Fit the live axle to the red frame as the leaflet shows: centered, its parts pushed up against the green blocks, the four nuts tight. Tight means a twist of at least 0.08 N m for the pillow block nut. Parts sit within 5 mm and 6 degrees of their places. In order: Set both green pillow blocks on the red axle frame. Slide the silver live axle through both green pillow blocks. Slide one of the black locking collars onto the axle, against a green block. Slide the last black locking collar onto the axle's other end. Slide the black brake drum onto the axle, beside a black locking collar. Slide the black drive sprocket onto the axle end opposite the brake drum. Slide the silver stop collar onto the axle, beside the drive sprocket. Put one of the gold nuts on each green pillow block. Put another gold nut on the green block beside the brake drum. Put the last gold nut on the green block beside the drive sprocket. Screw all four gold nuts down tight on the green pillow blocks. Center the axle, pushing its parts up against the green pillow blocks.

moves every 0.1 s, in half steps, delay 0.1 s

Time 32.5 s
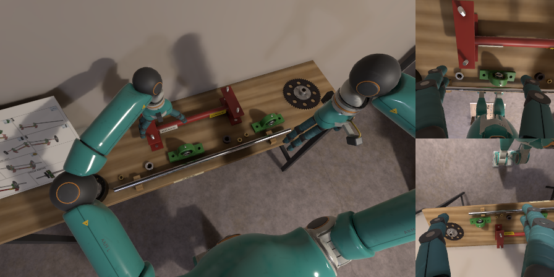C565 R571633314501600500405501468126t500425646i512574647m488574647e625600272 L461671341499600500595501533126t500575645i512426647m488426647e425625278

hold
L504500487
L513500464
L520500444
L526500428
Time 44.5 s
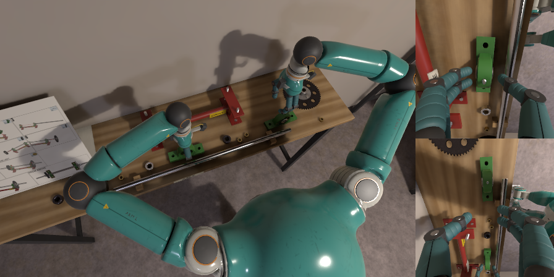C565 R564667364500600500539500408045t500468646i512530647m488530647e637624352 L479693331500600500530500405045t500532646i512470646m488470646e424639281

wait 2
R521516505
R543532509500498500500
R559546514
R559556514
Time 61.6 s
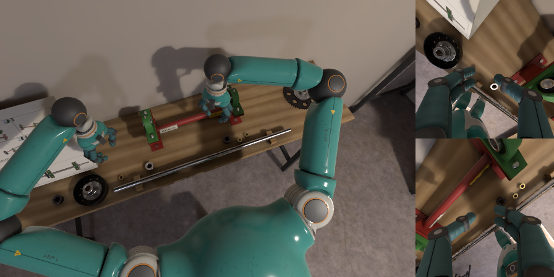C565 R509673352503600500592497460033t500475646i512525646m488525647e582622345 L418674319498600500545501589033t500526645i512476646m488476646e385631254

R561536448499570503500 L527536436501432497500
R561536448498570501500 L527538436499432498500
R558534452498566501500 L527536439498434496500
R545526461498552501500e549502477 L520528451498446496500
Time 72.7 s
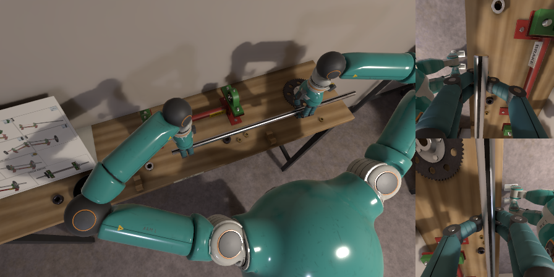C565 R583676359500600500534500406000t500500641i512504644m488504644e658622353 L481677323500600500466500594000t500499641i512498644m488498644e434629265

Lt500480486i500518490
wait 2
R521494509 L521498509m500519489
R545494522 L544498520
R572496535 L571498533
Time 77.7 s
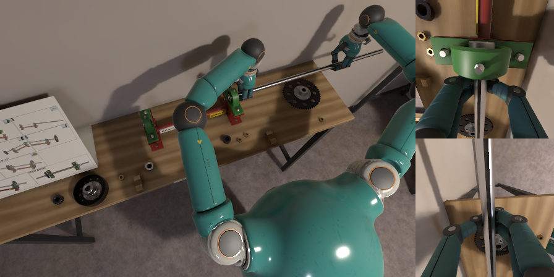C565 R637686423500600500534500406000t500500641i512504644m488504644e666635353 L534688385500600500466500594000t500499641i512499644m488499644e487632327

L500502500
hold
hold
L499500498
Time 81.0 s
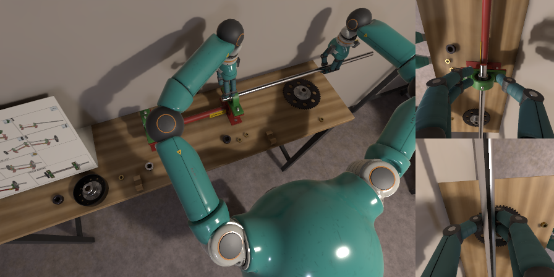C565 R623686418500600500534500406000t500500641i512504644m488504644e664634354 L511665376500600500466500594040t500529646i512472647m488472647e473622316

R439492478e480486508 L396500460
R439492478 L394500461
R441492479 L394500461
R441494479t500521486 L395500463
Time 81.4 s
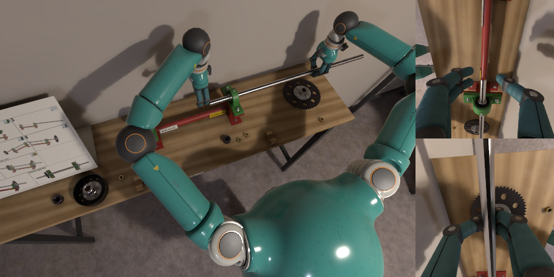C565 R611686413500600500534500406000t500500641i512503644m488504644e661632356 L489665367500600500466500594040t500529646i512472647m488472647e457623304

R441494479 L395502463
R441494477 L398500461
R441492477m500481490 L404500462e463508447
R446492479 L419500470e473506458
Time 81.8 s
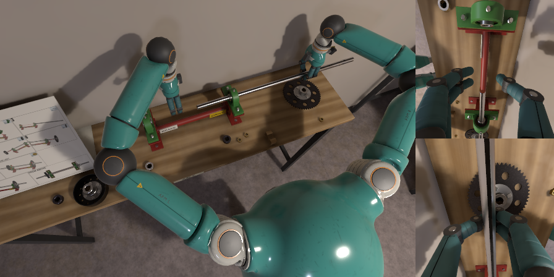C565 R599686409500600500534500406000t500501641i512504644m488504644e656631359 L467665359500600500466500594040t500529646i512472647m488472647e445626292

R456494485 L442500480e484502470
R472496490i500482490 L467500488
hold
hold
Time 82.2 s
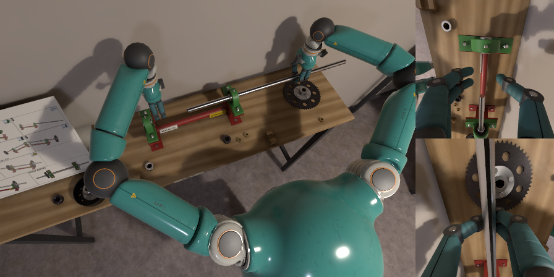C565 R591686406500600500534500406000t500501641i512503644m488503644e651630361 L456665355500600500466500594040t500529646i512472647m488472647e441627285

hold
R500494500m500481489
hold
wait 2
R480494488
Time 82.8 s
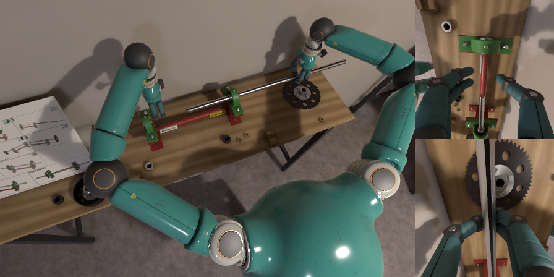C565 R591686406500600500534500406000t500501641i512503644m488503644e651630361 L456665355500600500466500594040t500529646i512472647m488472647e441627285

R458494477
R440492471
R433494472e459488512
R432494474498500501500e455486512
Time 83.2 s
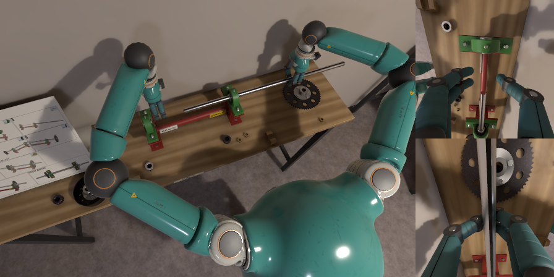C565 R582686402500600501534500406000t500501641i512503644m488503644e648630362 L457665356500600500466500594040t500529646i512472647m488472647e441627285

R435494475e455490512
R443494478e458492511
R455494483
R475492491 L499500498
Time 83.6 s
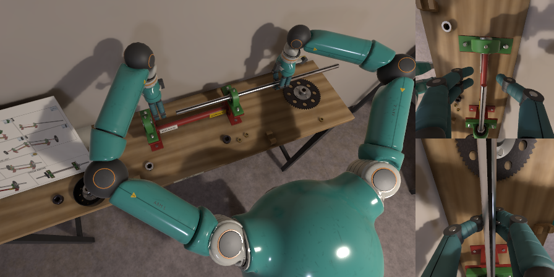C565 R570686397500600500534500406000t500501641i512503644m488503644e639628365 L456665356500600500466500594040t500529646i512472647m488472647e441626285

R491492496
hold
hold
R500494500
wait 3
L523502509t500494500i500506500m500505500
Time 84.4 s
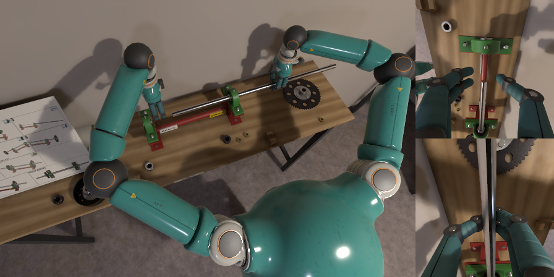C565 R568686396500600500534500406000t500501641i512503644m488503644e636627365 L456665355500600500466500594040t500529646i512472647m488472647e441626285

L550504517
L575508526m500505500
L588510531t500496499i500503499m500503499
L595518534t500499500i500501500m500502500
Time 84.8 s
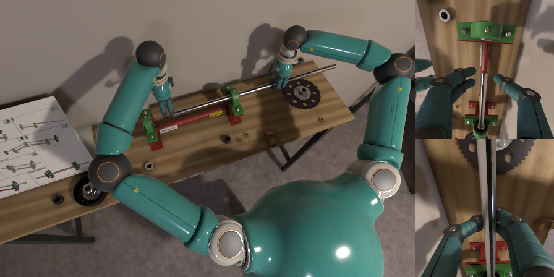C565 R568686396500600500534500406000t500501641i512503644m488503644e636627365 L465666359500600500466500594030t500524646i512477647m488476647e444626290

L589526532m500501500
L563542521
L533552512
L511550503
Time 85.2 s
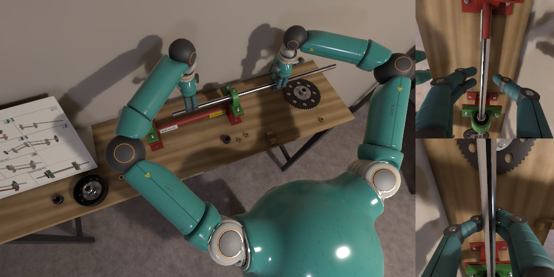C565 R568686396500600500534500406000t500501641i512503644m488503644e636627365 L483672366499600500466500594028t500523646i512478647m488478646e450627300

L504540500
L500522500
Ri500482491
Rm500480489 L499500498
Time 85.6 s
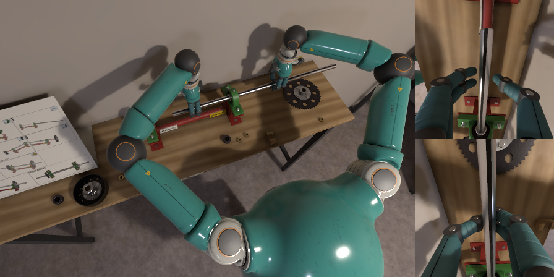C565 R568686396500600500534500406000t500501641i512503644m488503644e636627365 L485681366500600500466500594028t500523646i512478647m488478646e450630301

Lt500495500i500505500m500504500
Ri500482490 Lt500494500i500506500m500505500
Rt500521485 Lt500494500
Lt500496500i500504500m500505500
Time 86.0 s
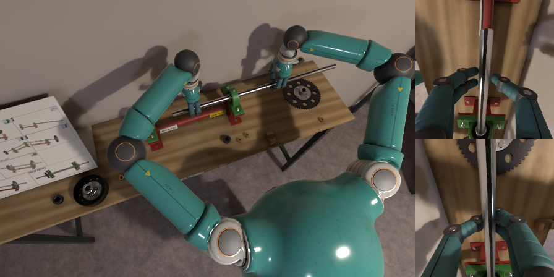C565 R568686396500600500534500406000t500501641i512503644m488503644e636627365 L485681366500600500466500594020t500519646i512482647m488481646e449630301

Lt500497499i500503499m500501500
Lt500493497i500507497m500505498
Lt500488495i500510496m500508497
Lt500490495i500509496
Lt500488495i500511496m500509497
Lt500487495m500510497
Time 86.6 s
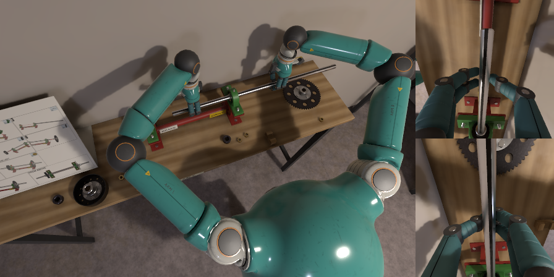C565 R568686396500600500534500406000t500501641i512503644m488503644e636627365 L485681366500600500466500594014t500515645i512484646m488484646e449630301

Lt500486494i500512496m500511496
R496494497 L497498499
R483492493 L483498493
R464492487 L466498486e485494476
R453492484 L455500483
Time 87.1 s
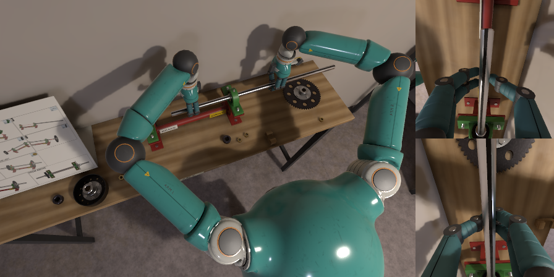C565 R566686396500600500534500406000t500501641i512503644m488503644e636627365 L483681365500600500466500594013t500515645i512485646m488484646e449630300

R452492482 L454498481t500488495m500510497
R455492483 L457498482
R456494485 L458498484
R460492485 L462500484
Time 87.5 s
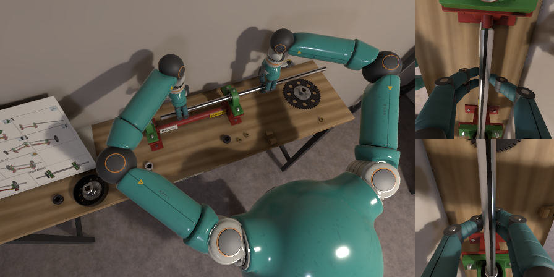C565 R555686392500600500534500406000t500501641i512503644m488503644e626627367 L472681361500600500466500594013t500515645i512485646m488484646e444631293

R467492488 L468500487i500510497m500509497
R475494491 L477498490t500489496m500508497
R482494491 L483496493
R487494493 L486498494t500490496
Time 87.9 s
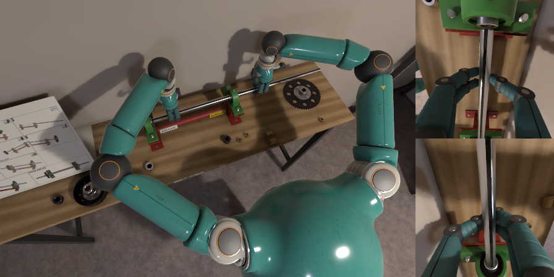C565 R549686390500600500534500406000t500501641i512503644m488503644e622627367 L467681359500600500466500594014t500515645i512485647m488484646e442631290

R491494496e489490497 L485498492i500509497m500507497
L477498491t500491496i500508497
L471498488t500491497m500506498
L466498486
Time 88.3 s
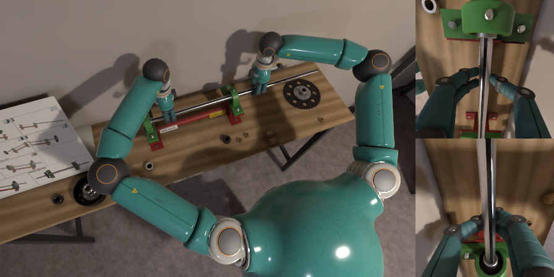C565 R547686389500600500535500406000t500501641i512503644m488503644e620626367 L463681358500600500466500594014t500515645i512485647m488484646e441632288

L466498486
L466498486i500507497
L468498487t500494497i500505498m500504498
L479498491t500498499i500502499m500501499
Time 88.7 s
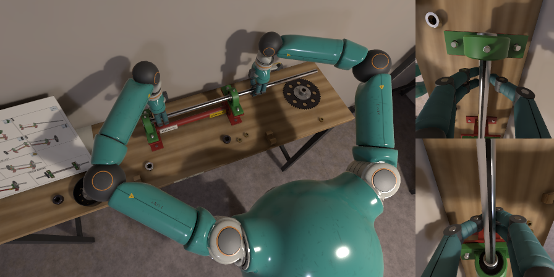C565 R547686389500600500535500406000t500501641i512503644m488503644e620626367 L456681356500600500466500594014t500516645i512485647m488484646e438632284

Lt500501500i500499500m500499500
Lt500502500i500498500m500498500
Lt500503500i500497500m500497500
Lt500504500i500496500m500496500
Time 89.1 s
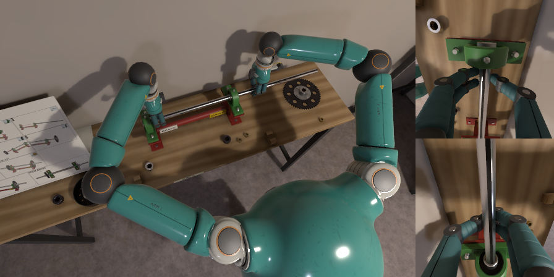C565 R548686389500600500534500406000t500501641i512503644m488503644e620626367 L454681355500600500466500594019t500518646i512483647m488482646e438633283

Lm500497500
L500500500t500503500
L500496500t500504500i500496500m500497501
Ri500482489 L502476499t500508500i500492500m500493501
